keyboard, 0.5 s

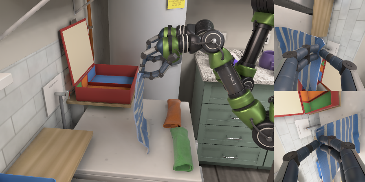R 54 286 960, -69 71 16, 69 71 -15, 0, tips 0 -8 143, 12 8 145, -12 8 145. L 28 285 767, -71 71 3, -71 -71 3, 0, tips 0 9 143, 12 -9 144, -12 -9 144. Base. Camera 628, 0 42 91, 100 -1 0

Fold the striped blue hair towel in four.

R> a28 f12 w4 q1 L> a28 f12 w4 e1 x1
